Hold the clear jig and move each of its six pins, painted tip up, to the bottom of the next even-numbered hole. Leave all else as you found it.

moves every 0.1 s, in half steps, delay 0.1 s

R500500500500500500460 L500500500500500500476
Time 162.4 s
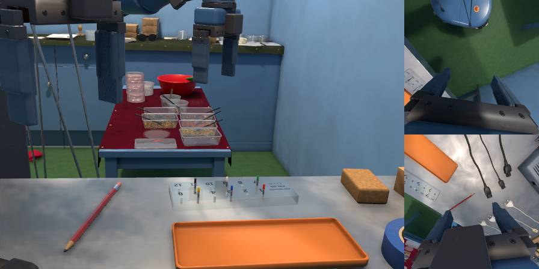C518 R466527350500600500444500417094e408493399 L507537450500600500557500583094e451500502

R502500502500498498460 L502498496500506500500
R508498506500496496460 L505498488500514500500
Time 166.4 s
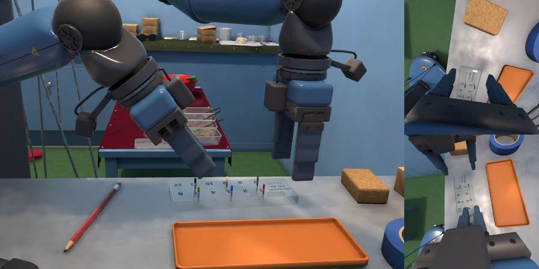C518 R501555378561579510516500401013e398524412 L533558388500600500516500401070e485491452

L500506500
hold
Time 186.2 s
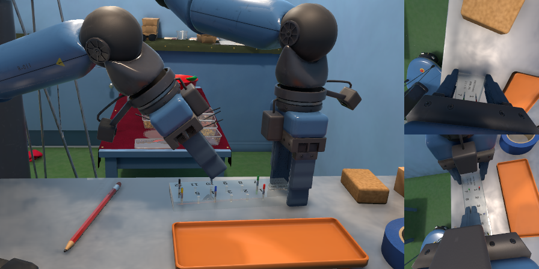C518 R506558387561579510516500401002e400528413 L533567389500600500516500401060e486493451

hold
hold
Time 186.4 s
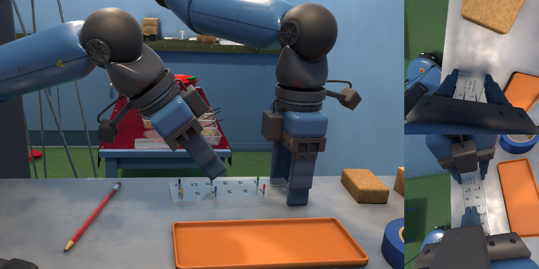C518 R506559387561579510516500401002e399528413 L533567389500600500516500401060e486493451

R500502498
hold
R502502498
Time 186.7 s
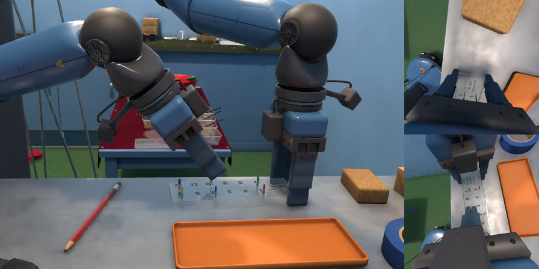C518 R506559387561579510516500401002e399528413 L533567389500600500516500401060e486493451

R502504498
R500508500
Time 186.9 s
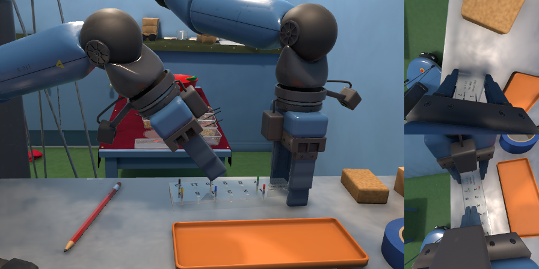C518 R506559386561579510516500401002e399528413 L533567389500600500516500401060e486493451

R500510500
R500512500
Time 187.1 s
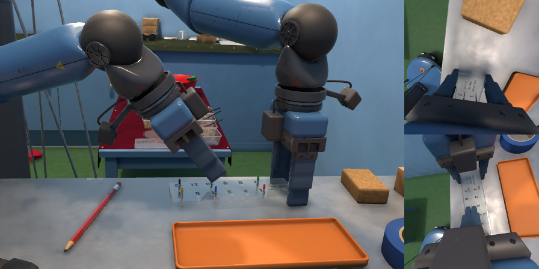C518 R506560386561579510516500401002e399528413 L533567389500600500516500401060e486493451

R500512500
R500512500
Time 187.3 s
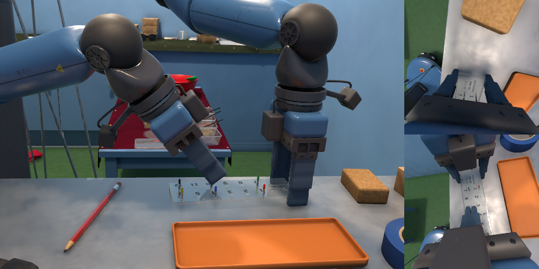C518 R506561386561579510516500401002e399528413 L533567389500600500516500401060e486493451

R500508500
R500506500
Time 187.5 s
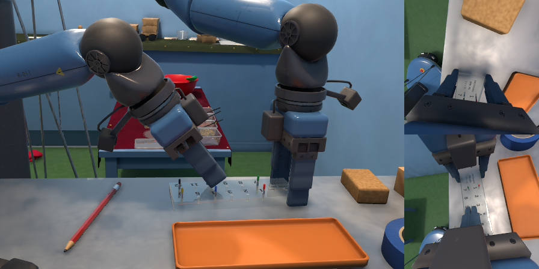C518 R506562386561579510516500401002e399528413 L533567389500600500516500401060e486493451

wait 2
R500504500
R500504500500500500511
R500502500
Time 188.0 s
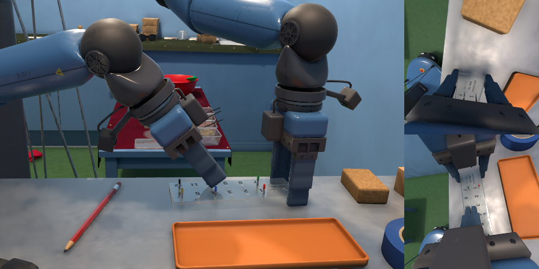C518 R506562386561579510516500401002e399528413 L533567389500600500516500401060e486492451

hold
hold
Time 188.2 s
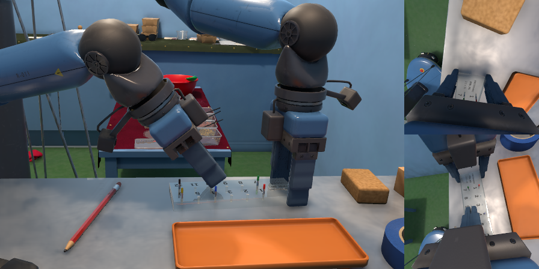C518 R506562386561578510516500401003e399528413 L533567389500600500516500401060e486493451

hold
hold
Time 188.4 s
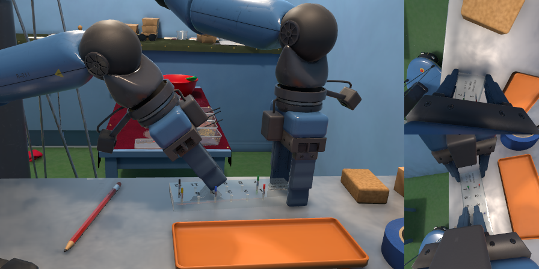C518 R506562387561579510516500401013e399528413 L533567389500600500516500401060e486493451

R502498500
R512494501
R522490503
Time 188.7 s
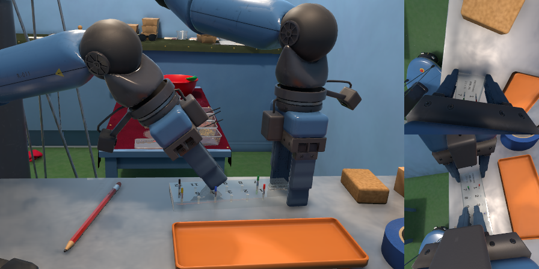C518 R507562387561579510516500401013e399528413 L533567389500600500516500401060e486493451

R536494506
R550498508
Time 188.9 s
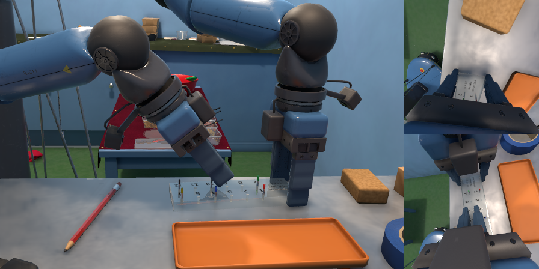C518 R510561387561579510516500401013e401528413 L533567389500600500516500401060e486493451

R556500509
R552500508
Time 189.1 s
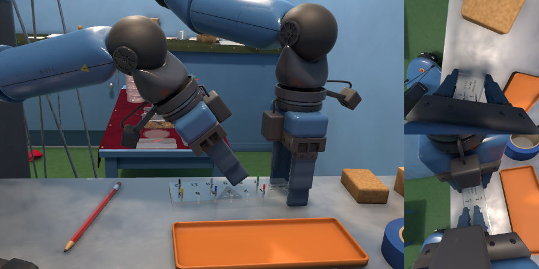C518 R516560388561579510516500401013e405527412 L533567389500600500516500401060e486493451

R540500506
R526500503
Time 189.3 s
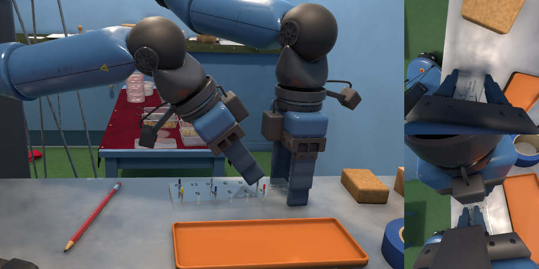C518 R521561389561579510516500401013e410525411 L533567389500600500516500401060e486493451

R514504503
R504506500
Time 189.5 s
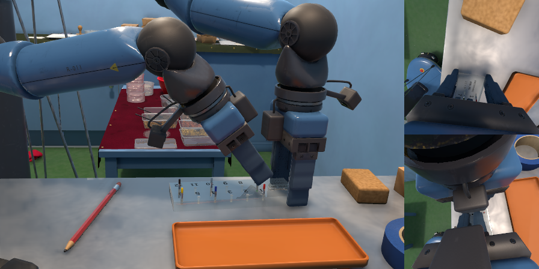C518 R524561389561579510516500401013e413524410 L533567389500600500516500401060e486493451

hold
hold
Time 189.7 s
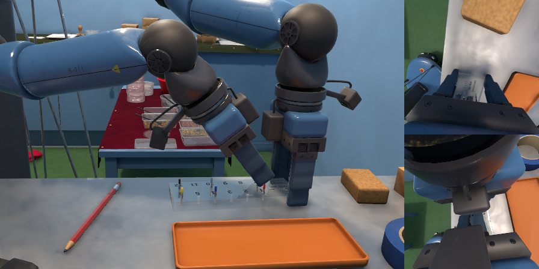C518 R524561389561579510516500401013e413524410 L533567389500600500516500401060e486493451

R500500500500500500487
hold
hold
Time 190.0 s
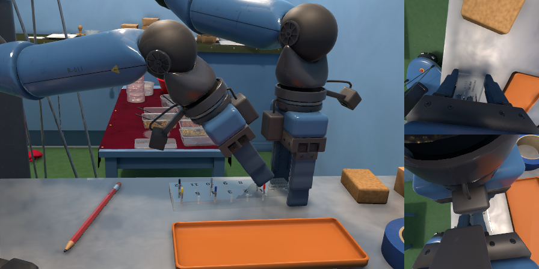C518 R524561389561579510516500401013e413524410 L533567389500600500516500401060e486493451

hold
hold
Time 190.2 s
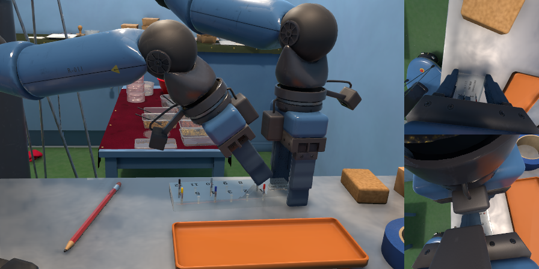C518 R524561389561579510516500401002e413524410 L533567389500600500516500401060e486493451

hold
R500496500
R500492500
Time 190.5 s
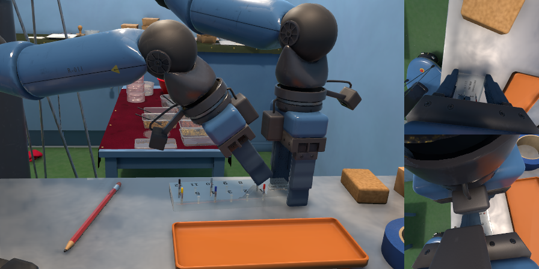C518 R524561389561579510516500401002e413524410 L533567389500600500516500401060e486493451

R500490500
R500488500
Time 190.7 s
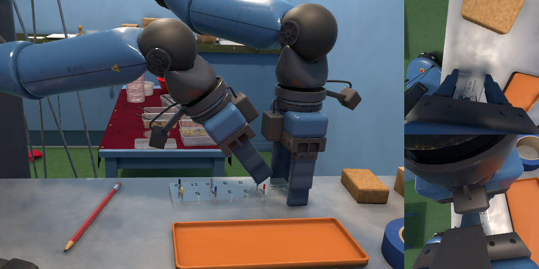C518 R524561389561579510516500401002e413524410 L533567389500600500516500401060e486493451

R500488500
R498490498
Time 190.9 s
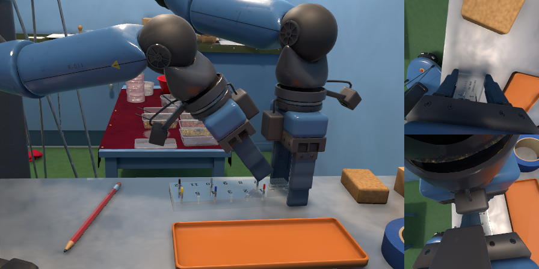C518 R524559389561579510516500401002e413524410 L533567389500600500516500401060e486493451

R490492498
R480496497
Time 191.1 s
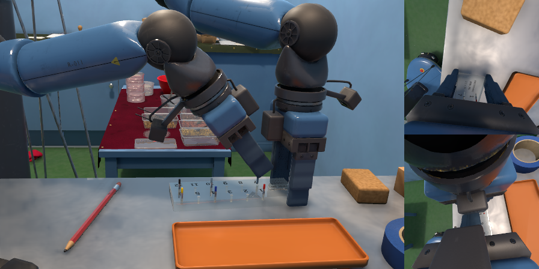C518 R523558389561579510516500401002e413524410 L533567389500600500516500401060e486493451

R476500495
R478502495
